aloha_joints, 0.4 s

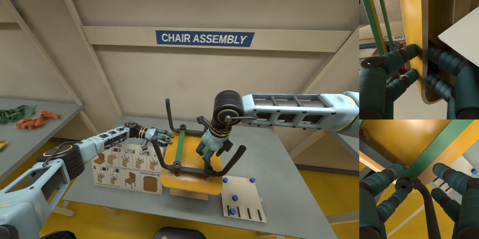R joints 109 38 -103 121 -78 80 -49, 380 -86 1099, 2 2 -100, 63 -78 0, 32, tips 19 -24 131, 19 24 132, -19 24 131, -19 -24 131. L joints 56 36 -82 54 -19 73 61, 512 88 979, -11 -98 -17, 10 16 -98, 1, tips 18 10 130, 19 -7 130, -19 -7 131, -19 11 130. Torso joints 799. Base. Camera 137 8 1503, 72 6 -70, 8 -100 0
[0.977, 0.621, -1.432, 0.948, -0.332, 1.276, 1.063, 0.01, 0.018, 0.010, 0.130, 0.019, -0.007, 0.130, -0.019, -0.007, 0.131, -0.019, 0.011, 0.130, 1.909, 0.662, -1.801, 2.104, -1.366, 1.404, -0.850, 0.29, 0.019, -0.024, 0.131, 0.019, 0.024, 0.132, -0.019, 0.024, 0.131, -0.019, -0.024, 0.131, 0.799, 0.000, 0.000, 0.000]

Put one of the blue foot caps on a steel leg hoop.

[0.981, 0.635, -1.435, 0.974, -0.338, 1.259, 1.072, 0.00, 0.018, -0.016, 0.114, 0.019, 0.024, 0.110, -0.020, 0.026, 0.107, -0.020, -0.030, 0.092, 1.956, 0.978, -1.875, 2.135, -1.475, 1.390, -0.806, 0.31, 0.019, -0.025, 0.131, 0.019, 0.026, 0.131, -0.019, 0.025, 0.131, -0.019, -0.026, 0.131, 0.799, 0.000, 0.000, 0.000]
